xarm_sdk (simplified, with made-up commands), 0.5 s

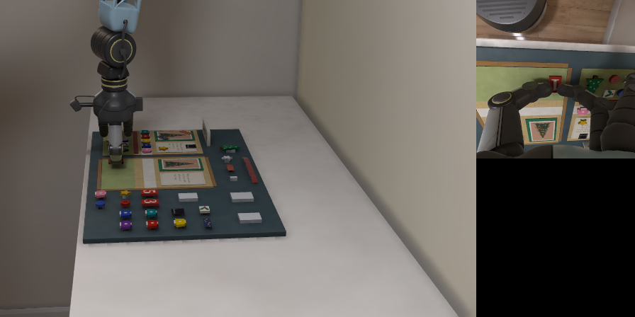R 462 274 878, 1 8 -100, 13 99 8, 7, tips 0 -18 158, 30 125 157, 0 13 160, -30 125 157. Camera 249 -1532 1542, 26 90 -34, 96 -27 3
arm.set_servo_cartesian([461.7, 273.9, 877.8, 175.5, -0.1, 172.7])
arm.set_gripper_position(42)
arm.move_thumb(0.0, -18.0, 158.4)
arm.move_index(30.3, 124.8, 156.7)
arm.move_middle(0.0, 12.8, 160.2)
arm.move_ring(-30.3, 124.9, 156.8)

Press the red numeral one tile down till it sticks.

arm.set_servo_cartesian([461.6, 274.0, 871.9, 175.5, -0.2, 172.6])
arm.set_gripper_position(0)
arm.move_thumb(0.0, -9.1, 157.6)
arm.move_index(30.3, 125.5, 156.7)
arm.move_middle(0.0, 6.4, 160.3)
arm.move_ring(-30.3, 124.9, 157.2)
